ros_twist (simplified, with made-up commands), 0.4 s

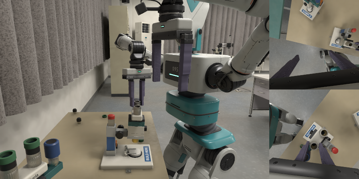R 360 6 1010, 4 9 -100, 99 13 5, 41. L 401 330 1178, 0 0 -100, 0 -100 0, 128. Base. Camera 694 785 1284, -37 -90 -24, -92 38 0

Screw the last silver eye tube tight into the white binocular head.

right_twist: {linear: {x: 0.001, y: 0.000, z: 0.000}, angular: {x: -0.30, y: -0.08, z: 1.93}}
right_gripper: {position: 0.041}
left_twist: {linear: {x: 0.000, y: 0.000, z: 0.000}, angular: {x: 0.00, y: 0.00, z: 0.00}}
left_gripper: {position: 0.128}
cmd_vel: {linear: {x: 0.000, y: 0.000}, angular: {z: 0.000}}
